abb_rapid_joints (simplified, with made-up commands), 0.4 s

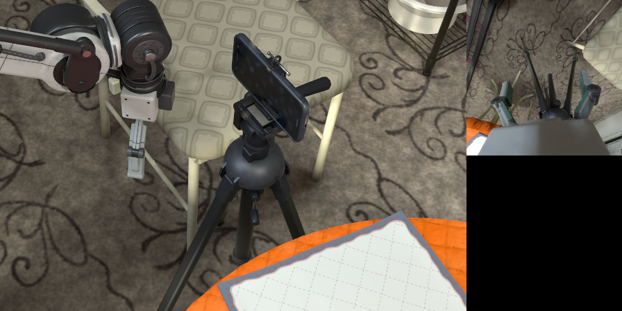R joints -30 27 120 0 90 30, 601 326 808, 0 0 -100, 0 100 0, 126. Torso joints 89. Base. Camera 802 -435 1845, -4 59 -81, 99 15 6
MoveAbsJ [-29.7,26.5,120.1,0.0,90.0,29.7], v10, fine, tool0;
g_MoveTo 126.0;
Set_torso [88.6];
Set_base [0.0,0.0,0.0];

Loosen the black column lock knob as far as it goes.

MoveAbsJ [-31.4,24.8,122.6,-3.3,83.6,34.6], v40, fine, tool0;
g_MoveTo 86.0;
Set_base [0.2,-0.2,0.0];
